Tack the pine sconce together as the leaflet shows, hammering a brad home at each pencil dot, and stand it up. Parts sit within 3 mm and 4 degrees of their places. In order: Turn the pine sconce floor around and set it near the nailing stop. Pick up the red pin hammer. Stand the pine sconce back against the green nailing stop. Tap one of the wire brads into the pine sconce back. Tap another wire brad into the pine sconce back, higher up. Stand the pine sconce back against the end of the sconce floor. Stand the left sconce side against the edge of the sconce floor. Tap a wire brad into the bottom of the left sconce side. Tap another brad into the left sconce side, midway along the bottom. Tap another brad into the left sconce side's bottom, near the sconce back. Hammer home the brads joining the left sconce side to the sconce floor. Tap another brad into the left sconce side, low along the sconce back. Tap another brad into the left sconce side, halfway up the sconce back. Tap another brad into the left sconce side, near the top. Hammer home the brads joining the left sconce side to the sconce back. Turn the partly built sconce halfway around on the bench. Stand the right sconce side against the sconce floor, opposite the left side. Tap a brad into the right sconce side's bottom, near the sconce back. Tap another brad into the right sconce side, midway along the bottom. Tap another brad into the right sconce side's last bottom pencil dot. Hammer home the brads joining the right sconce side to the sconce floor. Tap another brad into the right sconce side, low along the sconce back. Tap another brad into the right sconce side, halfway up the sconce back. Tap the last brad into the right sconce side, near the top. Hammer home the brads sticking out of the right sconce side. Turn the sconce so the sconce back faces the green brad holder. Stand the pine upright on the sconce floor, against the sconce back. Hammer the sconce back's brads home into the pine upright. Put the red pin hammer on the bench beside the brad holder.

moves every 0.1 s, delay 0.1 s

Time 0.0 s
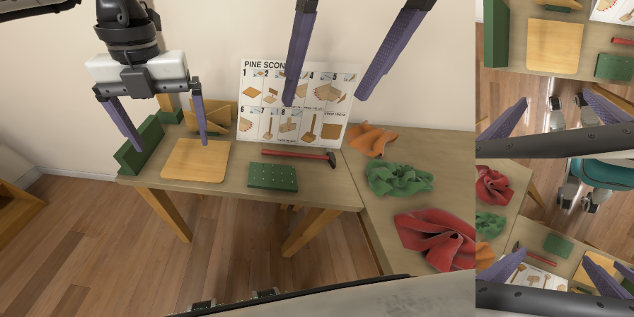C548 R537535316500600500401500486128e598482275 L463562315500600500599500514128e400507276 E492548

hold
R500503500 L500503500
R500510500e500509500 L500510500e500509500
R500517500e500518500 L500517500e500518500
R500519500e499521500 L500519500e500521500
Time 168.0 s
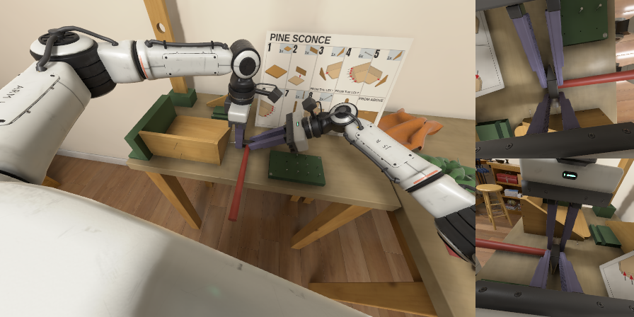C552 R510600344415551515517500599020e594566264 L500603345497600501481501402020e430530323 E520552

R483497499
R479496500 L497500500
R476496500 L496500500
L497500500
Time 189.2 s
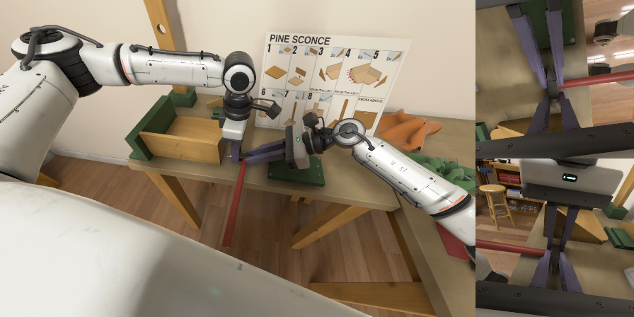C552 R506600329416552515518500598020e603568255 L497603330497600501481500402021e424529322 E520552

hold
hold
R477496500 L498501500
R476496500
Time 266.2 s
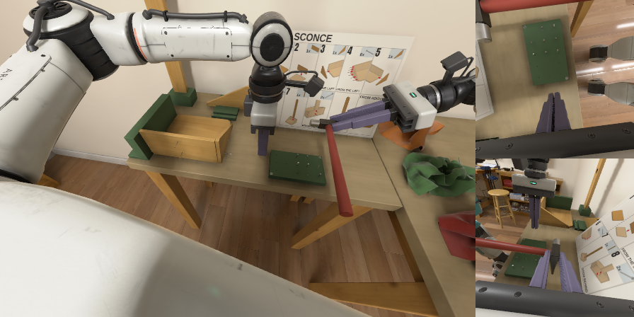C552 R565574338415550515517500598020e612552254 L515589324505600499481500402002e436522323 E520552

L480519504
L486520503
L495518501
L503514500
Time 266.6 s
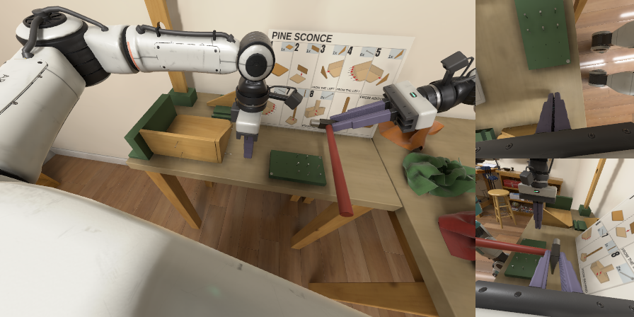C552 R565574338415550515517500598020e612552254 L506596327500600500481500402002e431525323 E520552

L505514498
L503516499
L503509500
hold
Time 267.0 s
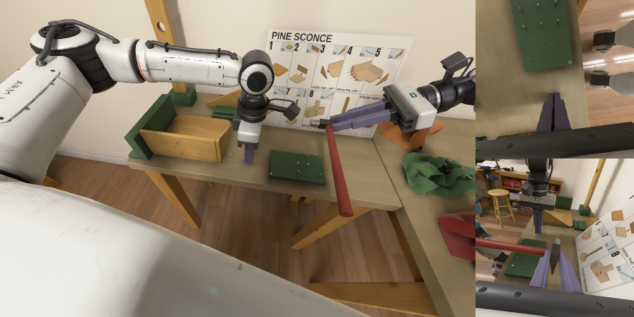C552 R565574338415550515517500598020e612552254 L508602326500600500481500402002e433528323 E520552

hold
hold
L500499500500500500510
L500500500500500500506
L501500500500500500508
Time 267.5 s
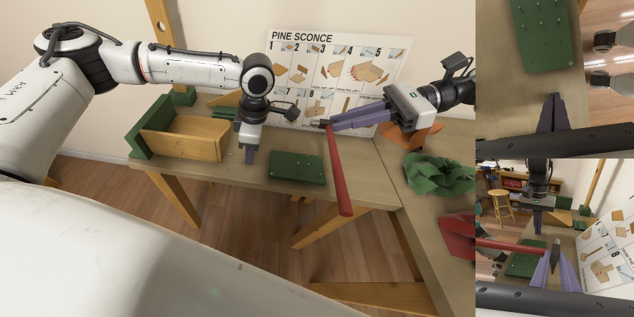C552 R565574338415550515517500598020e612552254 L508603326500600500481500402002e433528323 E520552

hold
L499500500
L492500501
L486500502e485496498
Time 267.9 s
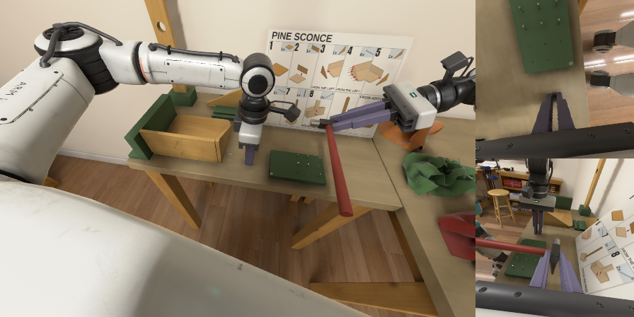C552 R565574338415550515517500598020e612552254 L508603326500600500481500402010e433528323 E520552

L489501502
L497502501
hold
L500501500
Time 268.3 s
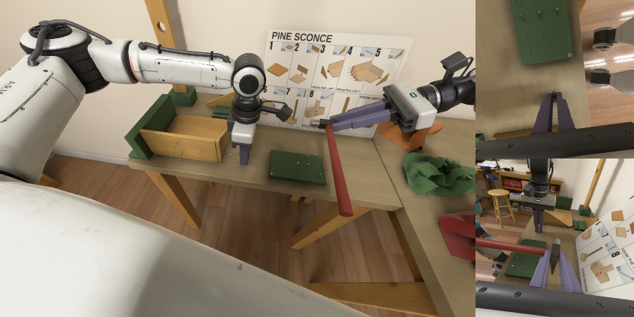C552 R565574338415550515517500598020e612552254 L504603327500600500481500402010e429528323 E520552

hold
L500501500500500500490
hold
hold
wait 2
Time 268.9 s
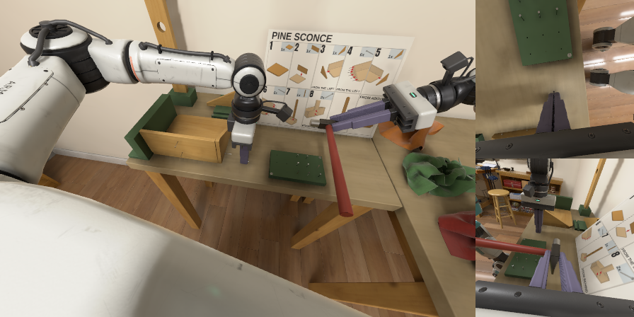C552 R565574338415550515517500598020e612552254 L504603327500600500481500402001e429528323 E520552

hold
hold
hold
L494492502
R497501498 L486484504
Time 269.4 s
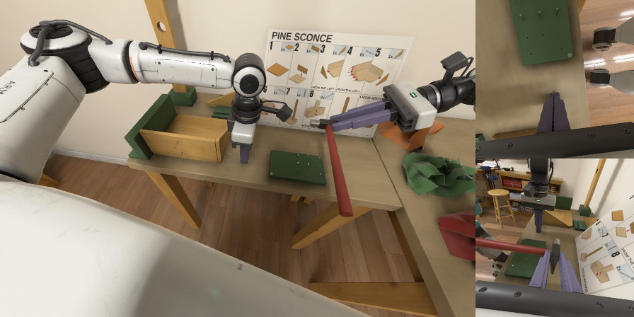C552 R565574338415550515517500598020e612552254 L504603327500600500481500402001e429528323 E520552

R481505488 L477481506500500502500
R463511477 L472483508501500503500
R456513471 L481490506
R455512470 L493496502500500501500
